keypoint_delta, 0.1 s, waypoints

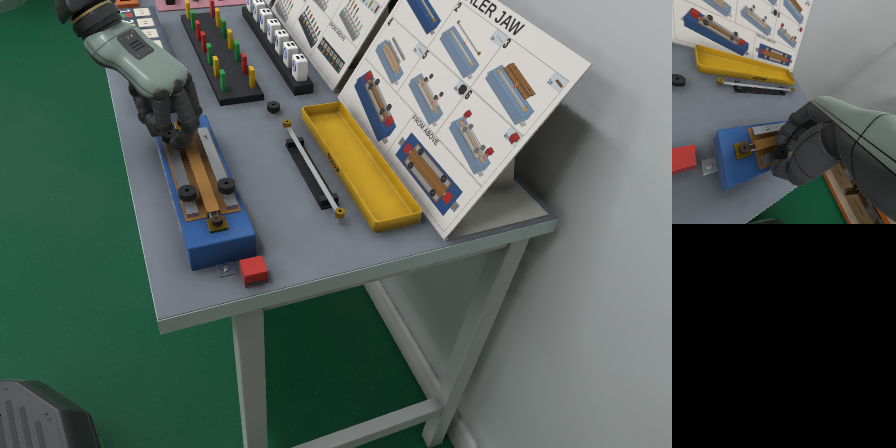R -223 484 713, 1 100 1, 90 -1 -43, 25, tips 19 34 148, 30 78 149, 8 78 149, -13 49 79. Base. Camera 1361, 5 68 73, 100 -7 0

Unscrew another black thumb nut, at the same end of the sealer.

R502500501509500520485501478t500500500i501500500m500499500r500500499 B499500500
